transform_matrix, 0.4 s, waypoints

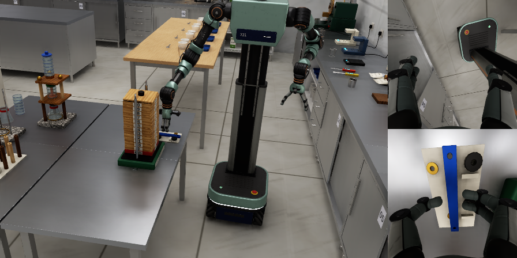R 370 -460 52, 0 0 -100, 100 5 0, 33, tips 0 -26 130, 12 25 130, -12 24 131. L 124 281 207, 0 0 -100, -27 -96 0, 126, tips 0 75 145, 12 -74 147, -12 -74 147. Base. Camera 2314 62 1085, -88 -16 -45, -20 98 4
right matrix: -0.045 0.999 -0.001 0.370 0.999 0.045 -0.004 -0.460 -0.004 -0.001 -1.000 0.052; gripper: 0.033; thumb: 0.000 -0.026 0.130; index: 0.012 0.025 0.130; middle: -0.012 0.024 0.131
left matrix: 0.962 -0.272 0.000 0.124 -0.272 -0.962 0.002 0.281 -0.001 -0.002 -1.000 0.207; gripper: 0.126; thumb: 0.000 0.075 0.145; index: 0.012 -0.074 0.147; middle: -0.012 -0.074 0.147
base: 0.000 0.000 0.000

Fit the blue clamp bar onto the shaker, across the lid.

right matrix: -0.054 0.999 -0.005 0.371 0.999 0.054 0.005 -0.458 0.005 -0.004 -1.000 0.036; thumb: 0.000 -0.026 0.129; index: 0.012 0.025 0.131; middle: -0.012 0.025 0.130
